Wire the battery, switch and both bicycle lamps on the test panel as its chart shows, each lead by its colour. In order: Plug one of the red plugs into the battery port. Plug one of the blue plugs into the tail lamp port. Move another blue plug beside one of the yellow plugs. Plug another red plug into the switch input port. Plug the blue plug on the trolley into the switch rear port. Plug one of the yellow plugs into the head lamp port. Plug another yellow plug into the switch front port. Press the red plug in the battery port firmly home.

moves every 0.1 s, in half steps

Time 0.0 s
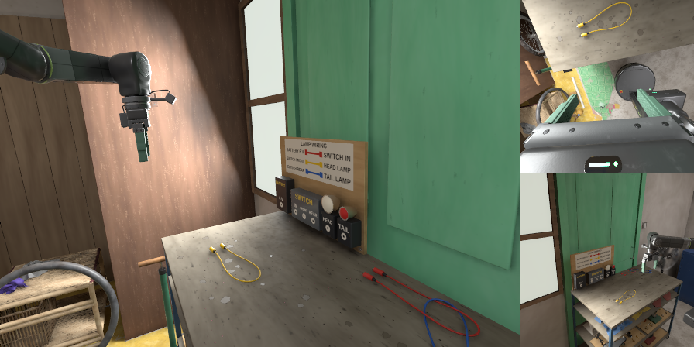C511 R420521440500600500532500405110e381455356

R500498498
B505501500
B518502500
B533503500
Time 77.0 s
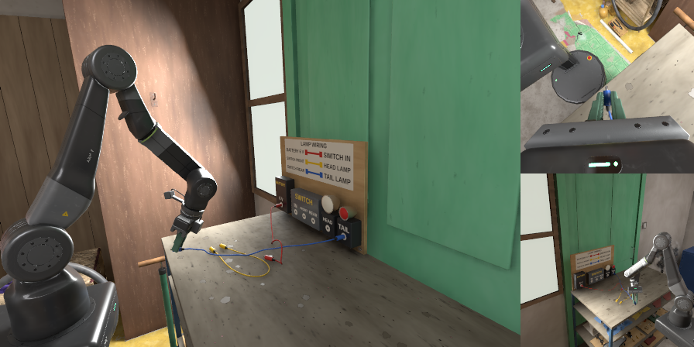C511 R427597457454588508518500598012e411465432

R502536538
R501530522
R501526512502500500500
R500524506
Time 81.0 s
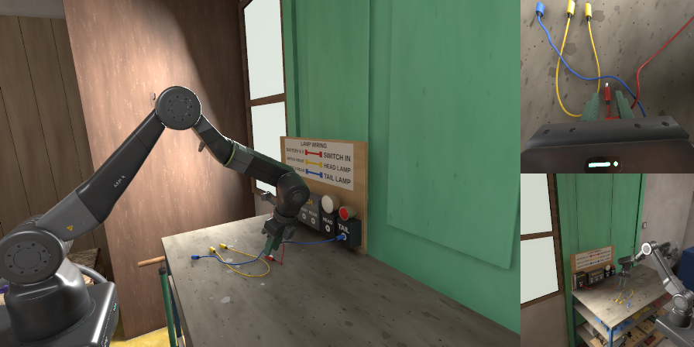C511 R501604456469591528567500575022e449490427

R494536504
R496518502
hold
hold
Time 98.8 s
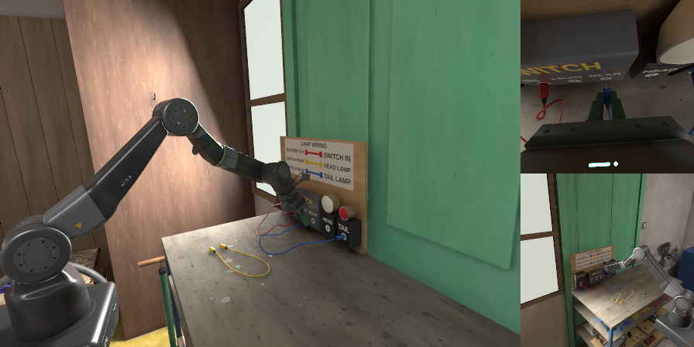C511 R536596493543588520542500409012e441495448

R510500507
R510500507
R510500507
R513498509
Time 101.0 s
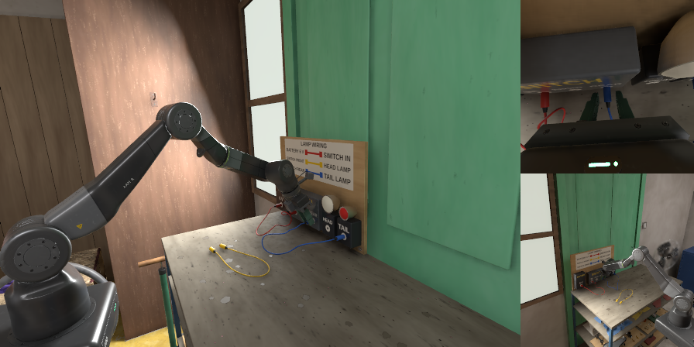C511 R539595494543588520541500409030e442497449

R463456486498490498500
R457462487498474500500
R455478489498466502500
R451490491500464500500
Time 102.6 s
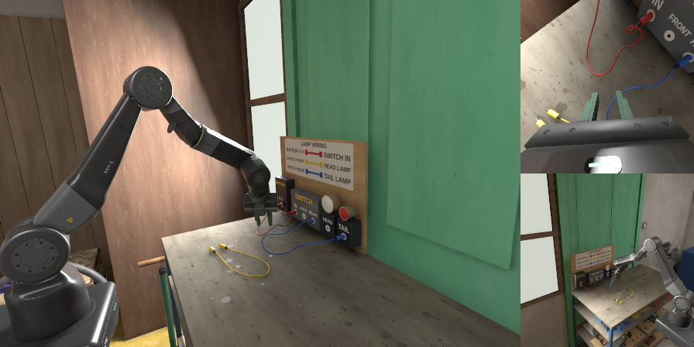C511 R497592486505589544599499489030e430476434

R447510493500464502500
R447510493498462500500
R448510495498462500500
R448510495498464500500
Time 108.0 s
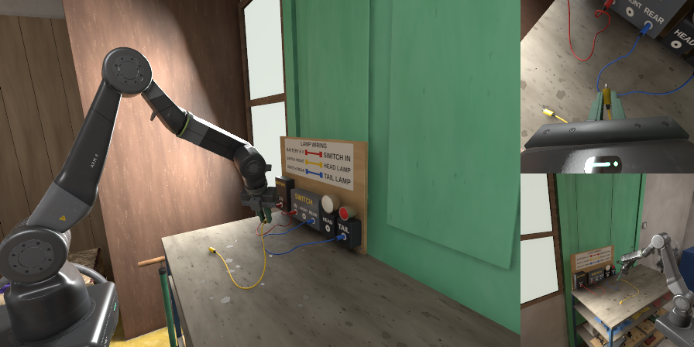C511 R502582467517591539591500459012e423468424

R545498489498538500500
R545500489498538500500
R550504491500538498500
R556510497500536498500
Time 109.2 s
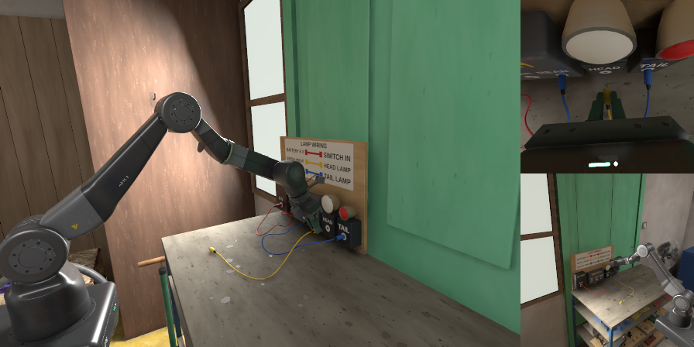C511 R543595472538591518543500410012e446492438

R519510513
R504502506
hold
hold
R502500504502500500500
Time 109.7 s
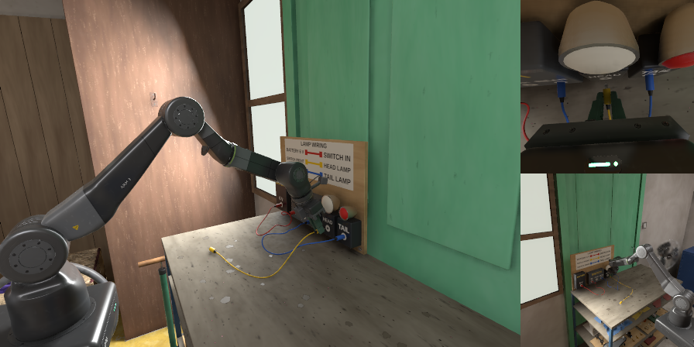C511 R545596473538591517542500409012e447495439

R508498508502502498500
R510498507
R510500507
R510500507
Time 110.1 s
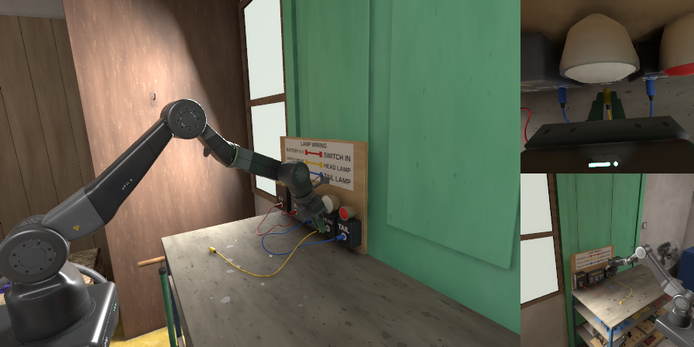C511 R548596475539590518541500409012e449497440

R512498507
R515500509
R517500511502500498500
R515500509
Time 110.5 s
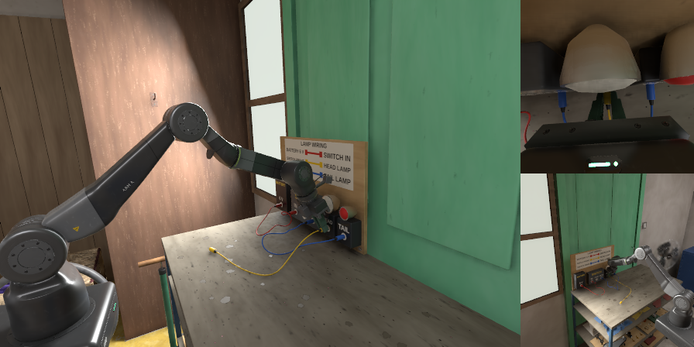C511 R549596475538591517541500409012e450499440

hold
R502500504
R496500500
hold
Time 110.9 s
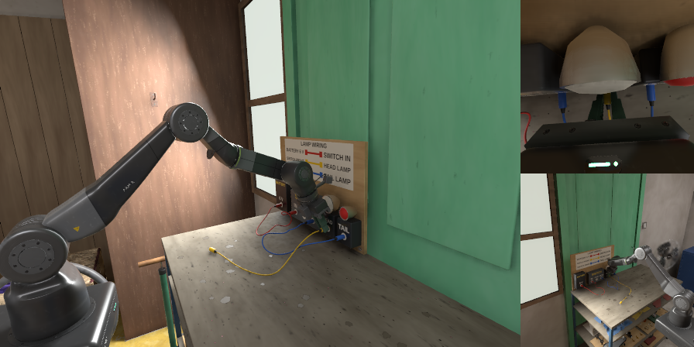C511 R549596475539590518541500409012e450498440

R496498500
hold
hold
R496498500500500500518
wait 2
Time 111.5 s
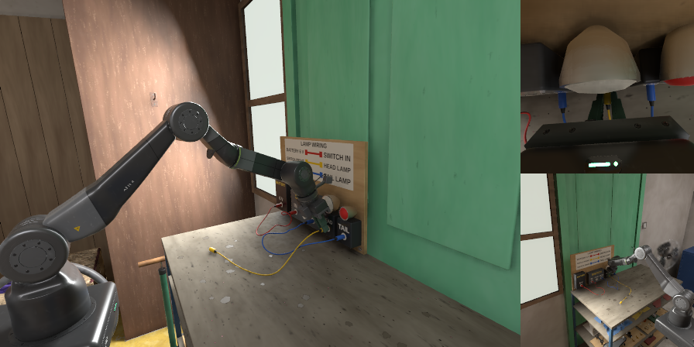C511 R549596475539590518541501409023e450498440

hold
hold
hold
R490490497
R473468492
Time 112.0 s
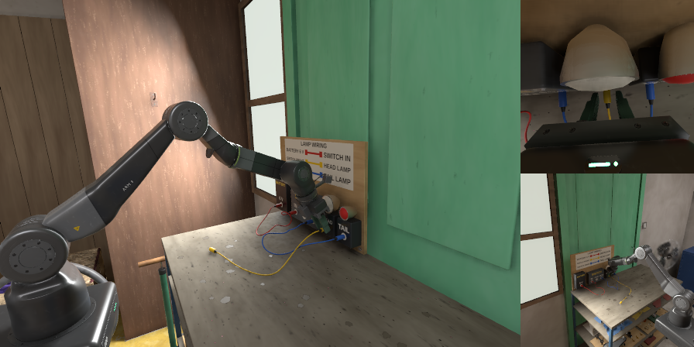C511 R549595475539590518541501409030e449497439

R459456488500490498500
R451460489498476498500
R445476491498466500500
R440490498500464502500
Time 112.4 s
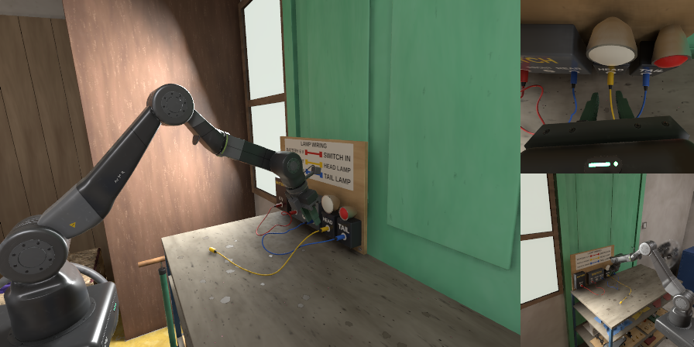C511 R538587472536590524555500417030e441486435

R438502500500464500500
R436508502500464500500
R434508504500464502500
R436508504500464502500
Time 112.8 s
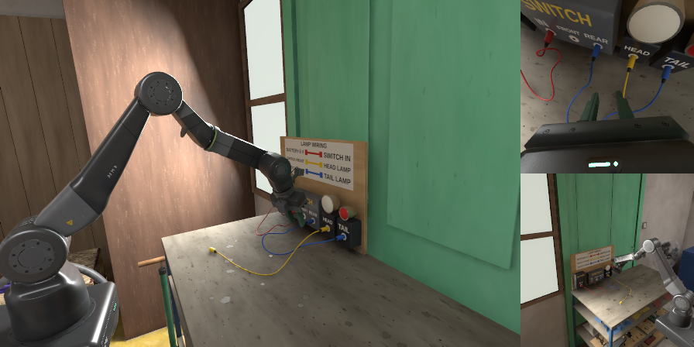C511 R525588473528590533576500435030e436480432

R436510502498462500500
R436510502498462500500
R436510504500464500500
R436510504500464500500
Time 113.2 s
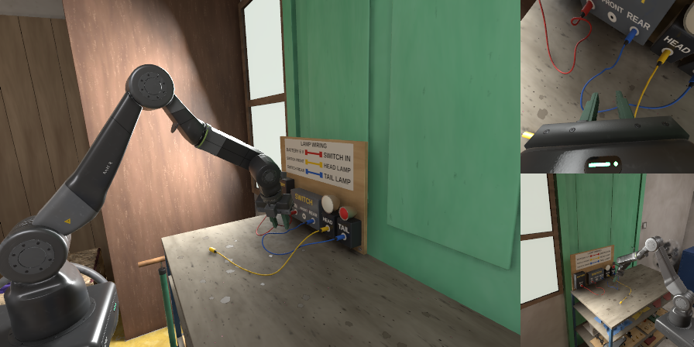C511 R511590473518590539591499459030e432476430

R436508504500464502500
R436510502500464502500
R436510502500464500500
R436510504500464500500
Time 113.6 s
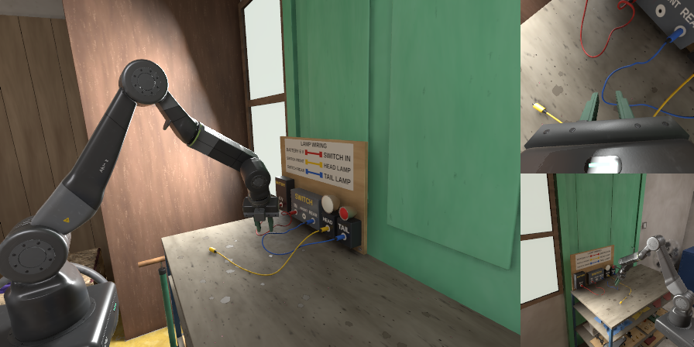C511 R499592473508590542599500483030e429474428

R436510504498464500500
R436510504498464500500
R436510502500462500500
R436510502500462502500
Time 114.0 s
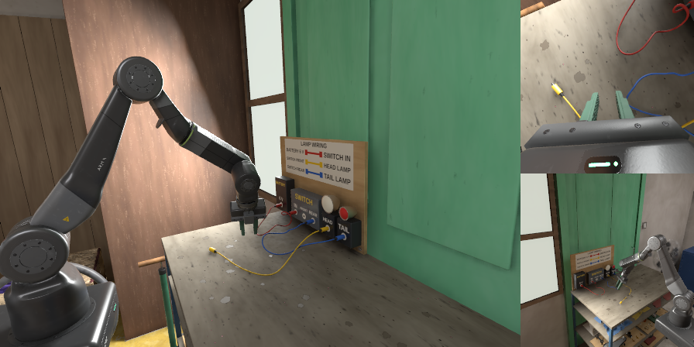C511 R483594474494590542599499515030e427472429

R436508504500464502500
R436510504500464500500
R436510502500464500500
R436510502500464500500
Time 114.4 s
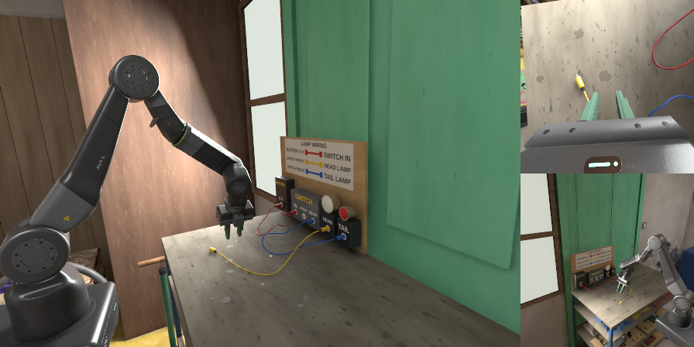C511 R469596474482590539591500542030e424471430

R436510504500464500500
R436510502498464500500
R444510501498468500500
R458508502500476500500
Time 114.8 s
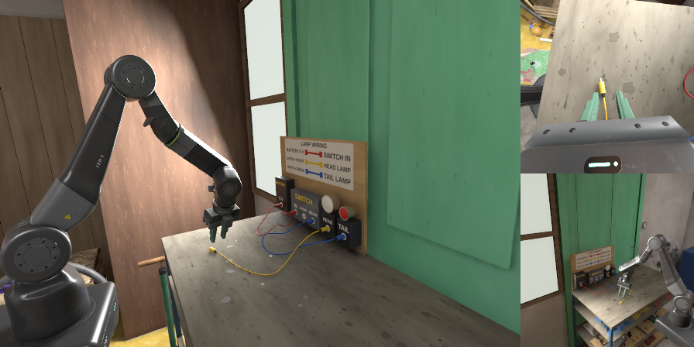C511 R456598474473591532576500565030e420470433

R474504502500486500500
R488502501500494502500
hold
R498502502
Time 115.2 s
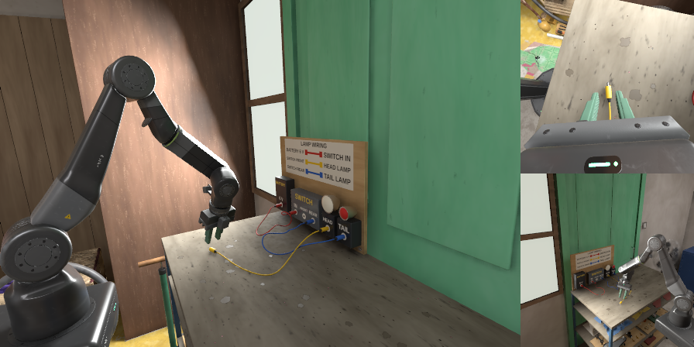C511 R453599474470590531572500570030e420470434

hold
R496510504
R494526508498500498500
R495536510
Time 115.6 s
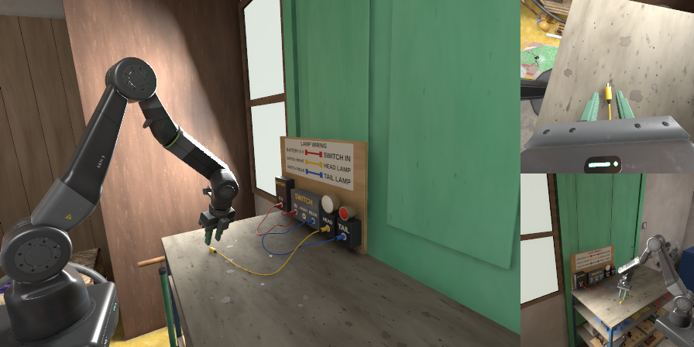C511 R452601475471591530572500570030e421471436

R494540508
R496536504
R496528502
R498516502
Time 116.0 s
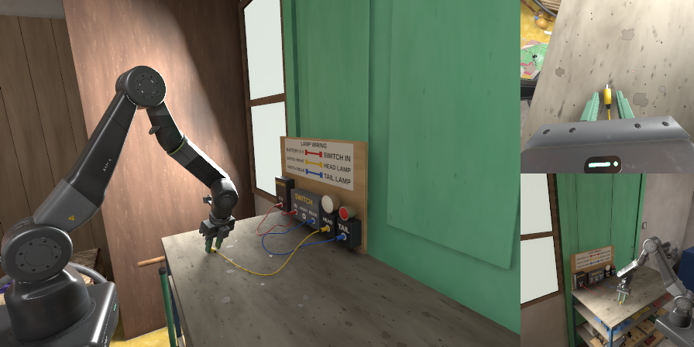C511 R452608476471591530572500570030e424475439

hold
hold
R498502500500500500469
hold
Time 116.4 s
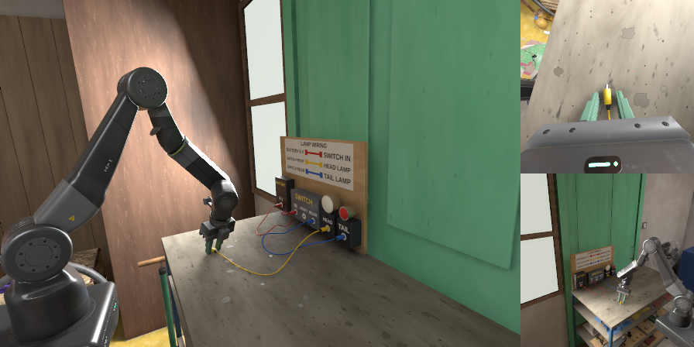C511 R452609476471591530572500570030e425476440

hold
hold
hold
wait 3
R500474502500504500500
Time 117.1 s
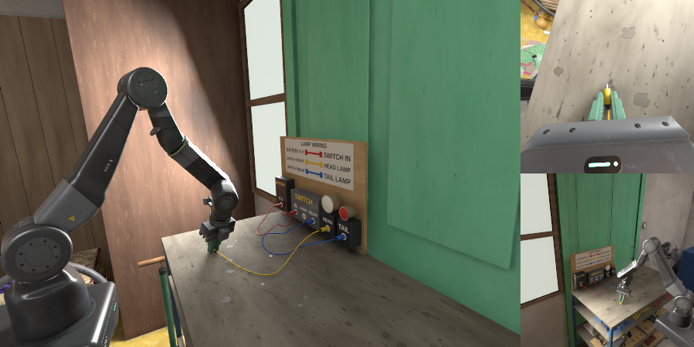C511 R452609476471591530572500570012e425476440

R502448504500508498500
R508442506500516498500
R519450509500524500500
R529460512500532500500
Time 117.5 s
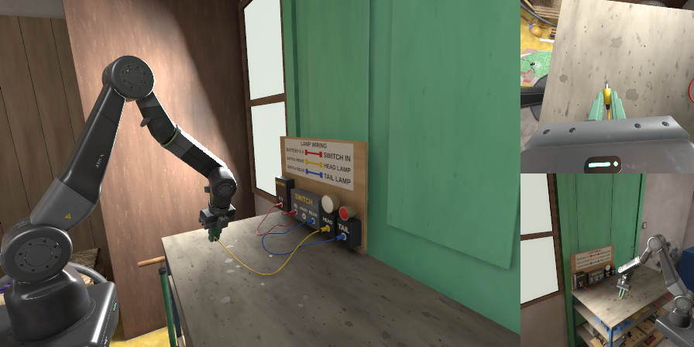C511 R453599477474591533578500562012e418469434

R533470514500536500500
R535474514500536500500
R535474514500536500500
R535474514500536500500
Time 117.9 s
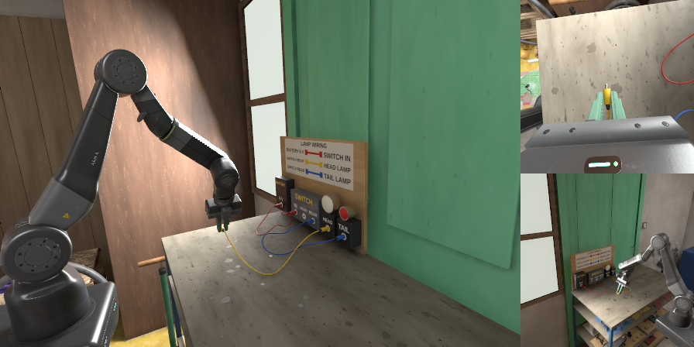C511 R462591480485591539593500536012e416467431

R535474514500536500500
R535478514500536500500
R537482514500538498500
R539488516500536498500
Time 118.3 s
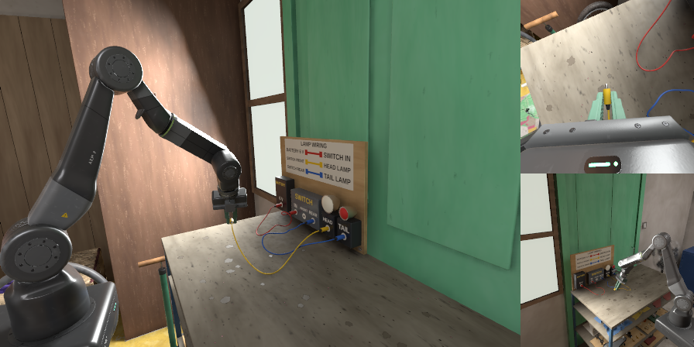C511 R471586482497591542600500508012e414466429

R539492516500536500500
R541498516500536500500
R541500516500536498500
R541500516500538498500
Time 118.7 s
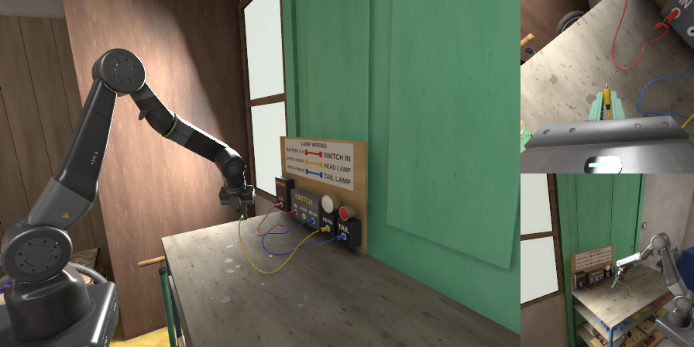C511 R480585486508591541598500480012e415467431

R543498515500538500500
R543498515500536500500
R541500516500536498500
R541498516500536498500
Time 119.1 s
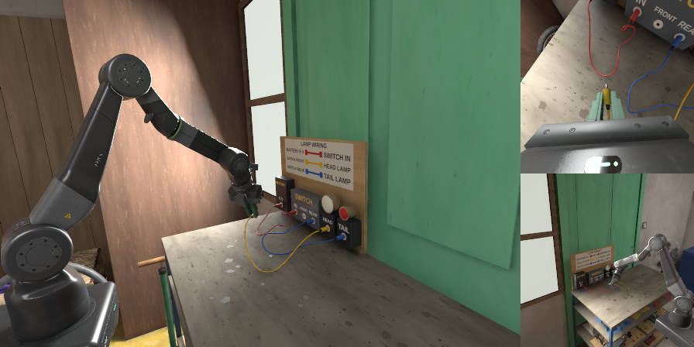C511 R490584489520591537588500453012e417469435

R543500515500538500500
R549506519500538500500
R556510525500536498500
R566520532500536498500
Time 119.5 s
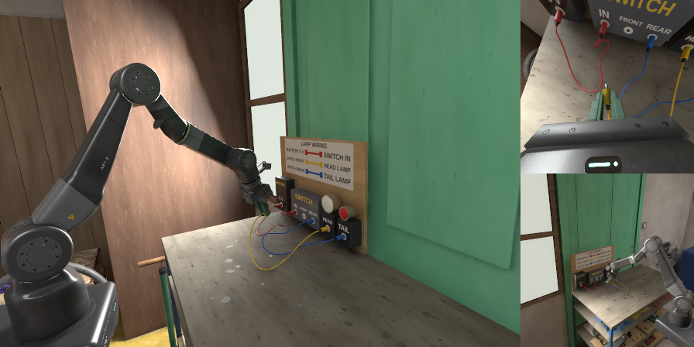C511 R502585493529591530572500430012e421474440

R576530538502536498500
R578534539502534498500
R572530538500530498500
R560526532500522500500
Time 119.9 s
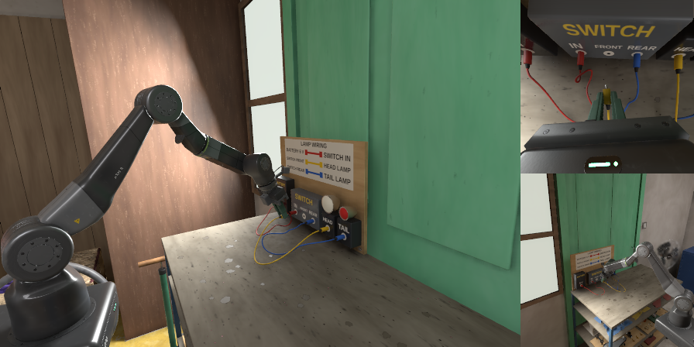C511 R517591500536591522554500416012e432487450

R548522527500516500500
R541518522500510498500
R533516520500506498500
R519510513502504500500
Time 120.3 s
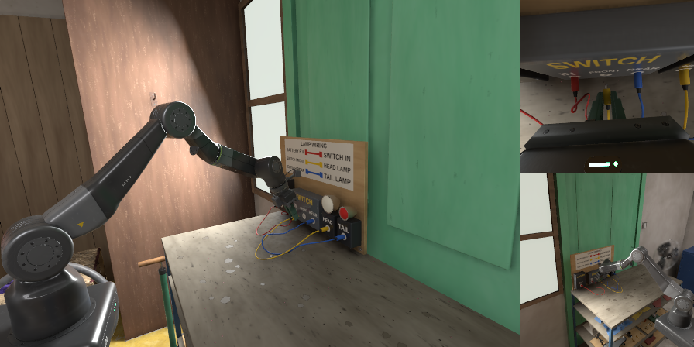C511 R529596506538591518543499410012e438497455

hold
hold
hold
R504500504500500498500
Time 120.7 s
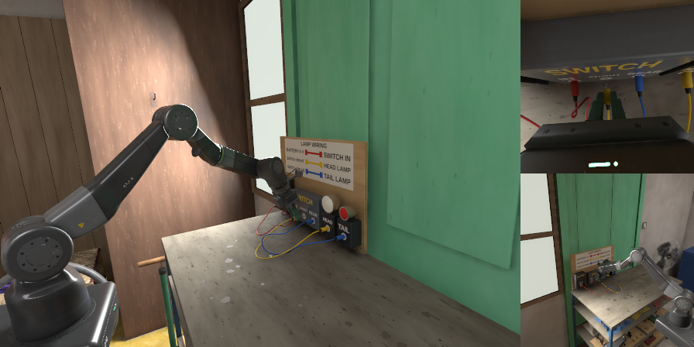C511 R530596506538591518543500410012e438498455

R510498505500502498500
R510500507
R510500507
R510500507500500498500
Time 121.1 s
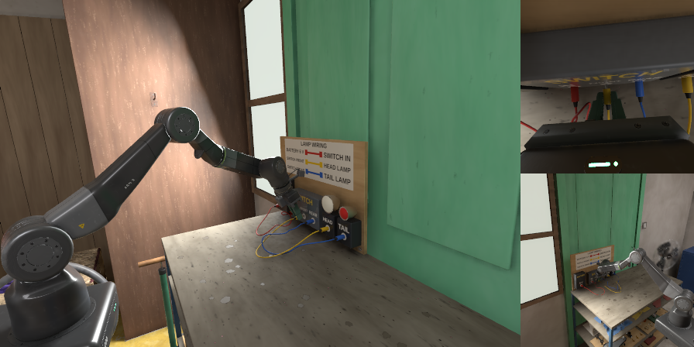C511 R532596507539590518542500409012e439500456

R512498507
R515498509
R517500511
R517500511
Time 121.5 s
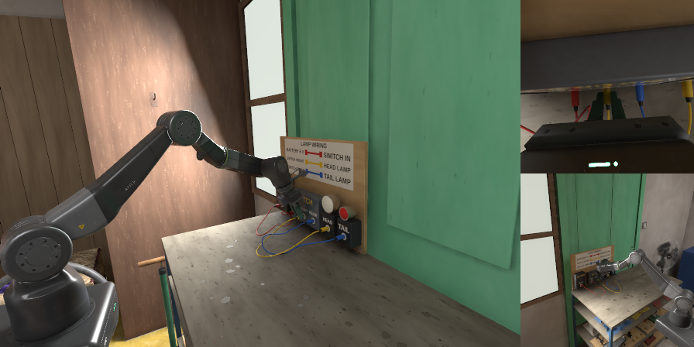C511 R534596508538591517542500409013e441503457

R508498506
R502498504
R496498500
hold
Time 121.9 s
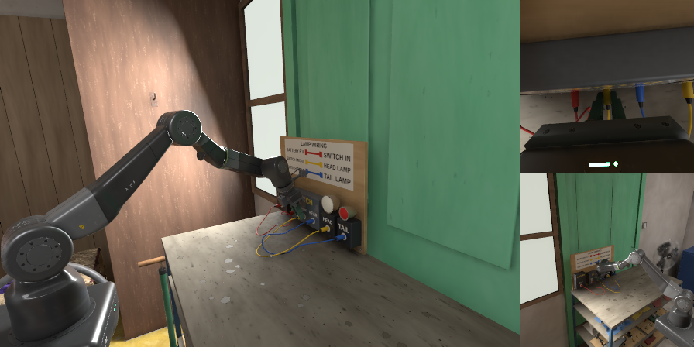C511 R534596508539590518542500409012e440502456

R496498500
hold
hold
R496498500500500500518
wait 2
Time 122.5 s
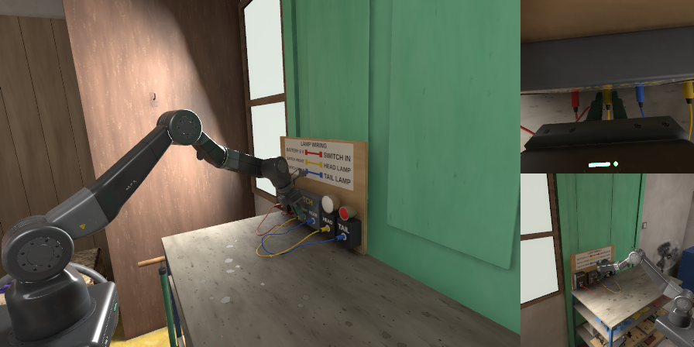C511 R534596508539590518542500409027e440502456

hold
hold
hold
R492490498
R480468493
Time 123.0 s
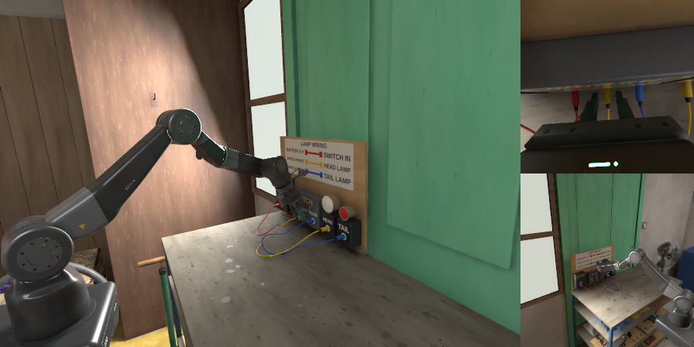C511 R534595508539590518542500409030e440500456

R466448496
R456442507
R454456533
R454480567500500498500
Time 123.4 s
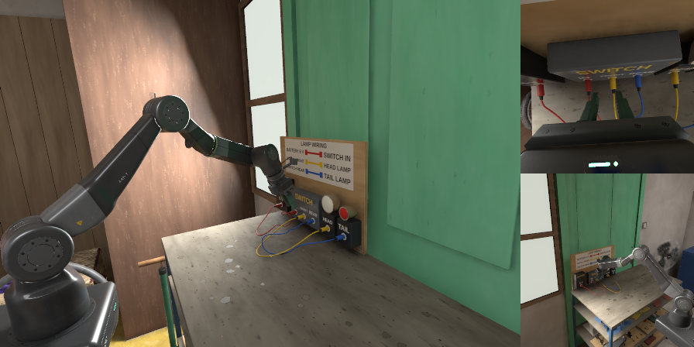C511 R525584510539590518542500409030e432492454

R457498589
R458502595
R457502593500500498500
R455500591
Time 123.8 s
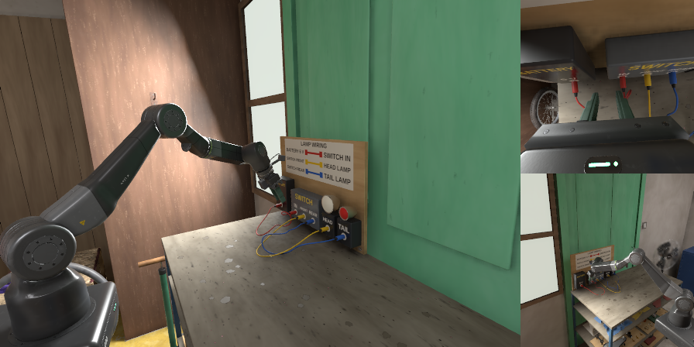C511 R516583530541590518542499409030e427497464

R461504586502500498500
R472514576
R489526555
R508538532
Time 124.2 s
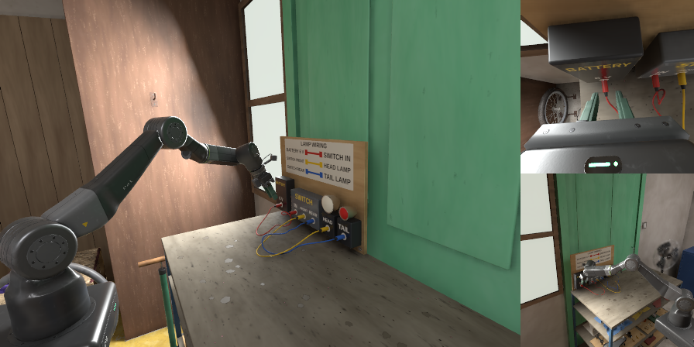C511 R510586546541589518542499409030e425507473

R515542515
R515534509
R508524506
R506522506
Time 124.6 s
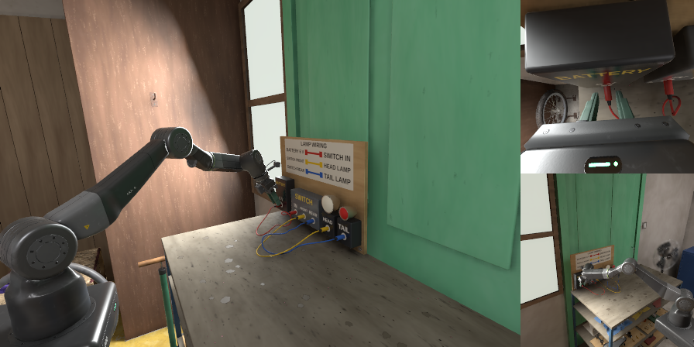C511 R514594548541589518542500409030e428514476

R504516504
R502508502
hold
R498502502
R498502502500500500469
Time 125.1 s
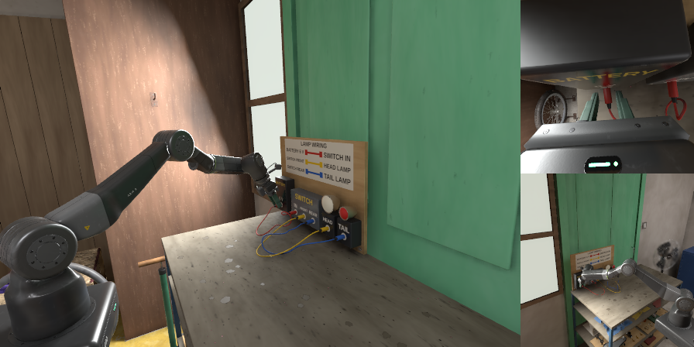C511 R515596549541589519542500409030e429516477

hold
hold
hold
hold
hold
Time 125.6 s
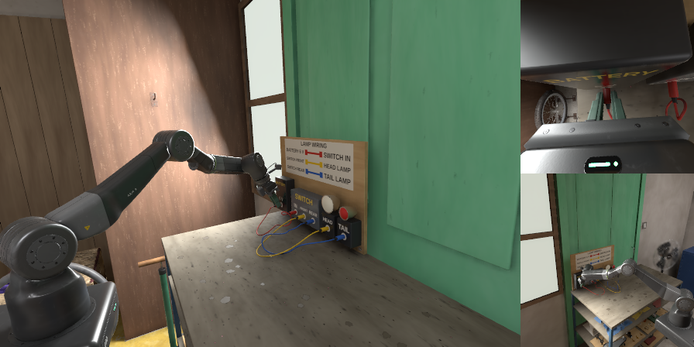C511 R515596549541589519542500409013e429516477

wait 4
R500500502
R504500504
R506500506
R510500507
